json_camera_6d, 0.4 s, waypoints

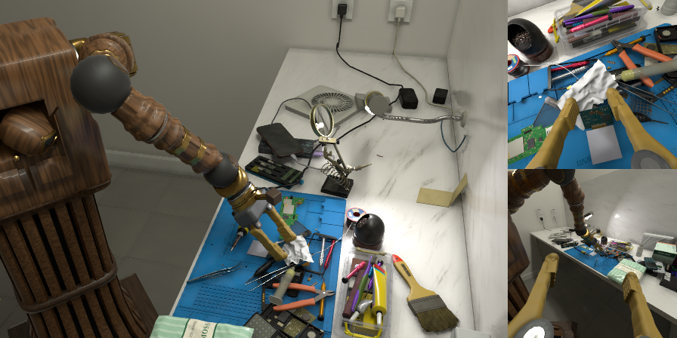R -407 147 703, 85 -22 47, 47 70 -53, 100. L 63 160 992, 62 76 21, -37 51 -77, 46. Camera 1499, -2 -81 -58
{"right": {"position": [-0.407, 0.147, 0.703], "rotation": [0.215, -0.675, -0.706, 0.474, 0.704, -0.529], "gripper": 0.100}, "left": {"position": [0.063, 0.160, 0.992], "rotation": [0.691, -0.401, -0.601, -0.374, 0.513, -0.772], "gripper": 0.046}}

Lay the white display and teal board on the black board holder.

{"right": {"position": [-0.407, 0.148, 0.703], "rotation": [0.213, -0.676, -0.705, 0.475, 0.703, -0.530], "gripper": 0.100}, "left": {"position": [0.063, 0.160, 0.993], "rotation": [0.699, -0.397, -0.595, -0.368, 0.514, -0.775], "gripper": 0.057}}
